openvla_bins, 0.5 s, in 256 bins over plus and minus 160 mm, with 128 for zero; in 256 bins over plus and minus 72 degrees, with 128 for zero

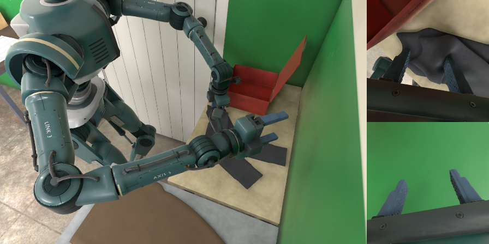R 239 13 604, 92 -27 28, 2 -69 -73, 70. L 142 -51 1012, 2 61 80, 26 77 -59, 57. Base. Camera 752, -4 -66 -75

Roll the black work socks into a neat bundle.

128 128 128 218 101 156 162 129 131 129 119 130 127 113 128 128 128
